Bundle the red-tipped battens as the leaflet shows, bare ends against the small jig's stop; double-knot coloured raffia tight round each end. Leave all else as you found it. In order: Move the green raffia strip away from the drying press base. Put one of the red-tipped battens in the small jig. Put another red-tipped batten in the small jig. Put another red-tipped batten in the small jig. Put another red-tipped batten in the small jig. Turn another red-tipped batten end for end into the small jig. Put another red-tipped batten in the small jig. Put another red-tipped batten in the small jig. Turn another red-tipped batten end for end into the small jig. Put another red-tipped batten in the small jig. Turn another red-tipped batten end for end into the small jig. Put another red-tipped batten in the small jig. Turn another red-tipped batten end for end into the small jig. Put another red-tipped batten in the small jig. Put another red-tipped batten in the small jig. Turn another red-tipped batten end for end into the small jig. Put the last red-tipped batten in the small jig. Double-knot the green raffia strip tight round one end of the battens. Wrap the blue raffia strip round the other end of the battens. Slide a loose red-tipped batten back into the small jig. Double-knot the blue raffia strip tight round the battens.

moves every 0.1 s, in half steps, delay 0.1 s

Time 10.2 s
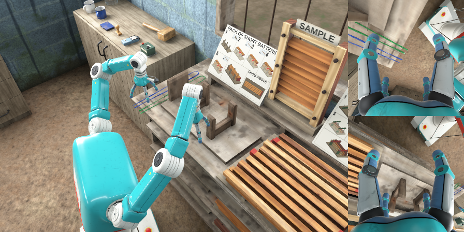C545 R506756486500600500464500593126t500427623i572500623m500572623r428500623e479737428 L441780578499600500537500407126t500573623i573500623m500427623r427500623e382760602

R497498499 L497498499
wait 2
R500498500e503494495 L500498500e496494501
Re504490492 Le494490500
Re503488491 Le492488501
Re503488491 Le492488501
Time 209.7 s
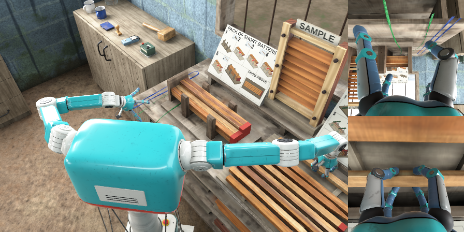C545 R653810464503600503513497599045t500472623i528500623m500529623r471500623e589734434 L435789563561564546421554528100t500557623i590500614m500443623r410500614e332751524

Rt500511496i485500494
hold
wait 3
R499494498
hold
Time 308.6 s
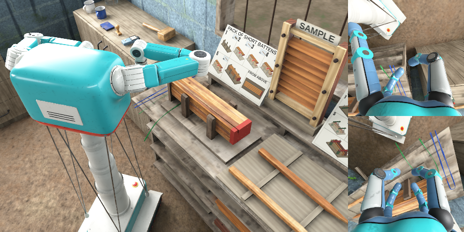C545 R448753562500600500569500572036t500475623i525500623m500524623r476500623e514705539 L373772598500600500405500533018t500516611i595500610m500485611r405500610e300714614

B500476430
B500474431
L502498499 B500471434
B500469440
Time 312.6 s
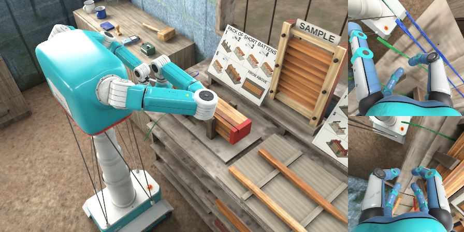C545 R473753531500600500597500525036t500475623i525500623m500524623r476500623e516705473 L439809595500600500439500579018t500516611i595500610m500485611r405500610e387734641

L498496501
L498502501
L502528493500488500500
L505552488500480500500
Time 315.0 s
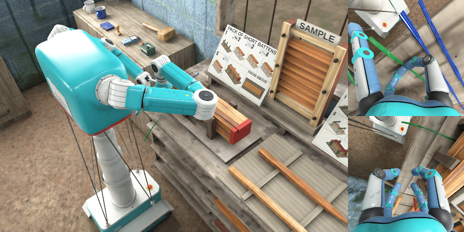C545 R473753531500600500597500524036t500475623i525500623m500524623r476500623e515705473 L440822594501600500431501572000t500506610i594500610m500494610r404500609e387741634

Lt500496501m500504502
Lt500499500m500501500
Lt500497498i500500499m500505497r501500501
Lt500496497i497500502m500506496r504500503
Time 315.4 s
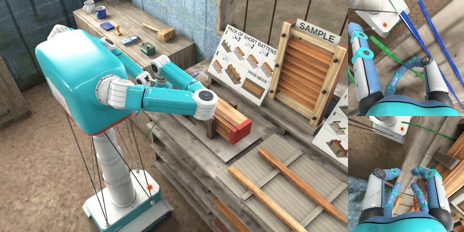C545 R473753531500600500597500524036t500475623i525500623m500524623r476500623e515705473 L440822594501600500431501572000t500505611i594500610m500494611r405500609e387741634

Li496500503r506500505
Li497500503
Li498500501
L496508501501500502500
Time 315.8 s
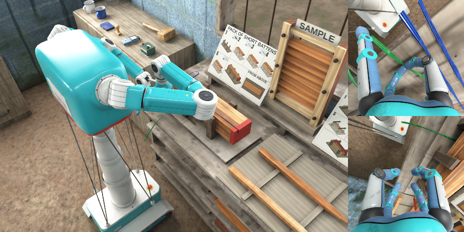C545 R473753531500600500597500524036t500475623i525500623m500524623r476500623e515705473 L440822594501600500431501572000t500505610i588500616m500494611r405500610e387741634

hold
Li496500503r506500505
Li494500503
hold
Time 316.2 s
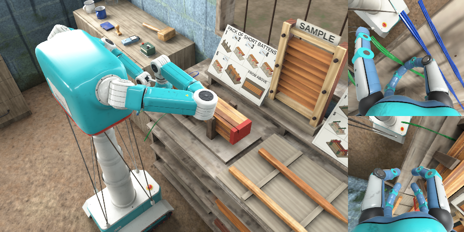C545 R473753531500600500597500524036t500475623i525500623m500524623r476500623e515705473 L440822594501600500431500572000t500505610i586500617m500494611r406500610e387741634

Li498500501r507500506
Li497500501
hold
hold
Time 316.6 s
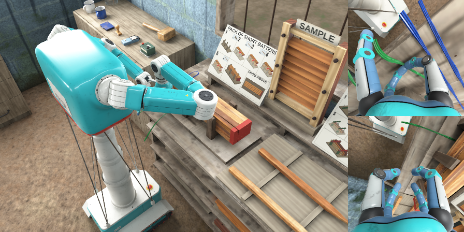C545 R473753531500600500597500524036t500475623i525500623m500524623r476500623e515705473 L440822594501600501431500572000t500505610i581500619m500494611r406500611e387741634

hold
hold
L496500501
L496490501499502503500
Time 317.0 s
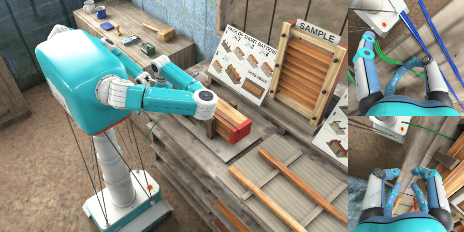C545 R473753531500600500597500524036t500475623i525500623m500524623r476500623e515705473 L440822594501600501431500572000t500505610i579500620m500494611r406500611e387741634

L496476501
L497462499499502503500
L499448498498504501500
L499442498500504500500r502500501
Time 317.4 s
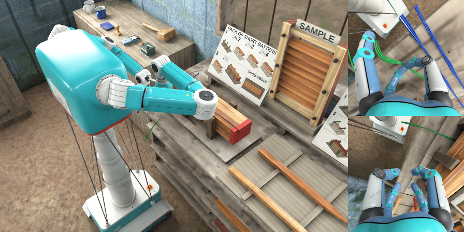C545 R473753531500600500597500524036t500475623i525500623m500524623r476500623e515705473 L440817594500600500432500573000t500505611i579500620m500494611r412500616e387739636

L498462501
Lr502500501
L500496500r503500502
Lr504500502
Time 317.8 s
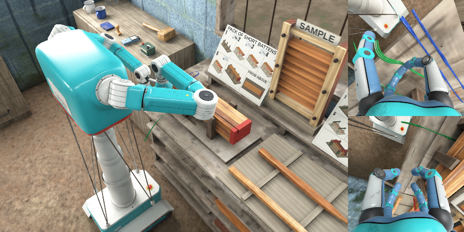C545 R473753531500600500597500524036t500475623i525500623m500524623r476500623e515705473 L440810594500600500433500574000t500505611i579500620m500494611r415500617e387736639

L499498498500502500500
hold
R502500493 L501490502r503500501
R506506486500502500500 L506474506501500497500
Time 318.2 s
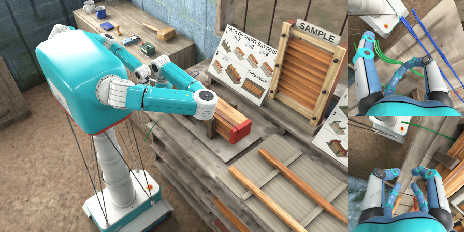C545 R473753531500600500597500524036t500475623i525500623m500524623r476500623e515705473 L440810594500600500434500575000t500505611i579500620m500494611r419500619e387736639

R512512473500504500500 L512454511503502495500e507472517
R521518460500504500500 L515436514504502494500
R528522449500506500500 L519422519506504494500
R530526442500508500500e482502411 L524412522506504494500
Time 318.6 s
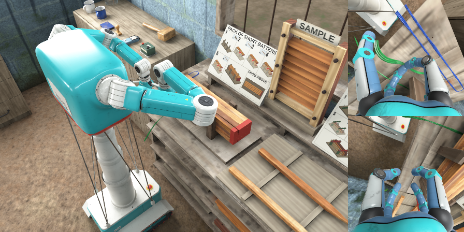C545 R477756524500600500598500522036t500475623i525500623m500524623r476500623e515705464 L443799597503600503435500576000t500505611i579500620m500494611r421500620e389731642

R533530439500508500500e467532404 L524408524506504494500
R534530436500506500500e458536402 L524410524508504491500
R533528439500506500500e461506412 L526410523508504491500
R530524448500506500500 L529410524508504491500
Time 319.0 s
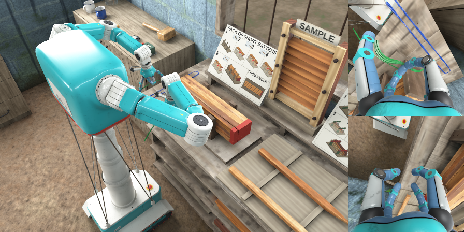C545 R484763510500600500599500516036t500475623i525500623m500524623r476500623e508709444 L449780602510599508437500578000t500505611i579500620m500494611r421500620e391720647

R521518462499506498500 L534412527508502491500
L543418528509502489500
R501500496 L551422528512502486500
L557426528512500486500
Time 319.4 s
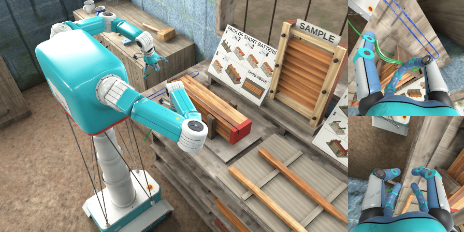C545 R488766504500600500599500513036t500475623i525500623m500524623r476500623e503705434 L458762609518597514439500579000t500505611i579500620m500495611r421500620e394709649

L559428527512500486500
L561428527513500483500
L561428527513500483500
L561430527513500483500
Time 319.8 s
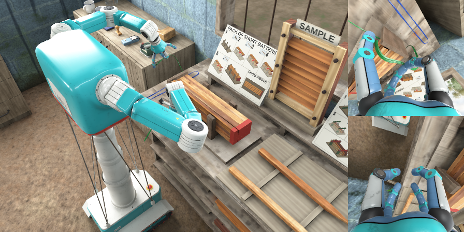C545 R488766504500600500599500513036t500475623i525500623m500524623r476500623e503705434 L472746615529593523439500579000t500505611i579500620m500495611r421500620e399700647

L564432522512500484500
L568434510512500486500
L572446487511500488500
L571466458506500492500
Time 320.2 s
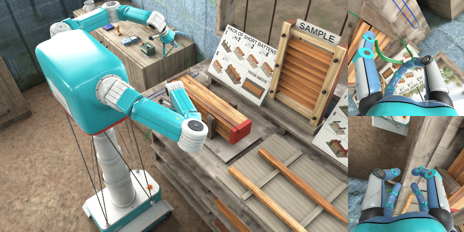C545 R488766504500600500599500513036t500475623i525500623m500524623r476500623e503705434 L487732618539587531439500579000t500505611i579500620m500495611r421500620e405692643

L565484435503500495500
L557494423
L539506418497500503500e549496430
L507522416493500511500e533504445
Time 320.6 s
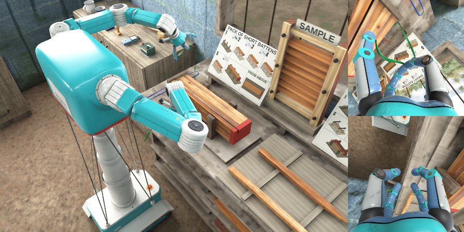C545 R488766504500600500599500513036t500475623i525500623m500524623r476500623e503705434 L500729606541585532439500579000t500505611i579500620m500495611r421500620e417689629

L477534421488500514500e519516467
L453542431485500518500e506524487
L441544439483500520500
L435546443483500520500
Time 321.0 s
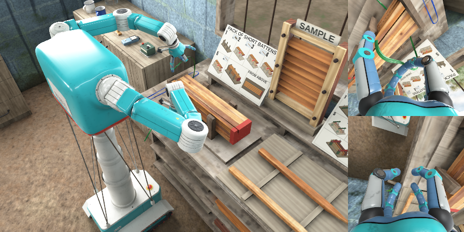C545 R488767504500600500599500513036t500475623i525500623m500524623r476500623e503705434 L494738588530592524439500579000t500505611i579500620m500495611r421500620e422692621

L435546443483500520500
L435546443484500522500
L438548444483500520500
L442552445485500518500
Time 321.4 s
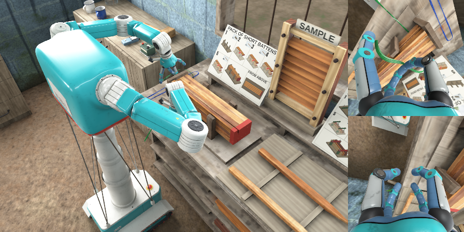C545 R488766504500600500599500513036t500475623i525500623m500524623r476500623e503705434 L480749576515598512439500579000t500505611i579500620m500495611r421500620e421700620

L445558446487500517500
L450564449488500514500
L455570451491500511500
L459574452493502511500
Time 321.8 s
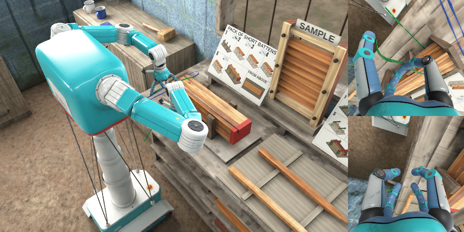C545 R488766504500600500599500513036t500475623i525500623m500524623r476500623e503705434 L468762564504600503438500579000t500505611i579500620m500495611r421500620e420711618

L462576453493502511500
L462576453491500511500
L462576455491498511500
L465580457491500511500
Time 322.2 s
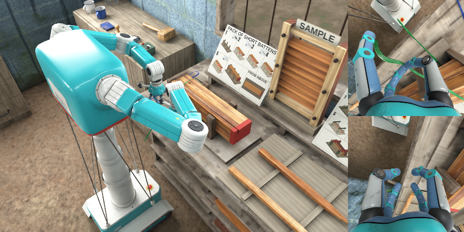C545 R488766504500600500599500513036t500475623i525500623m500524623r476500623e503705434 L459780554495600497439500579000t500505611i579500620m500495611r421500620e418722613

L473582461489500512500
L476584464487500513500
L478582465488500514500
L482574470490500514500e491530459
